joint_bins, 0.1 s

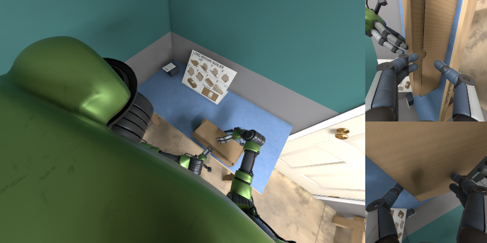R joints -13 4 90 21 -67 -148, 478 5 959, -30 60 -74, -91 5 40, 94, tips 0 -55 146, 12 56 146, -12 56 147. L joints -65 -27 116 -16 -80 61, 319 20 961, 84 -8 -53, -53 5 -85, 31, tips 0 25 145, 12 -23 146, -12 -24 146. Torso joints 794. Base. Camera 80 40 1778, 33 28 -90, 64 -77 0

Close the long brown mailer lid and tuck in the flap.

127 124 130 127 138 125 190 128 126 128 128 127 129 128 128 128 121 127 131 127 125 134 68 128 128 128 128 128 128 128 128 128 128 128 128 128
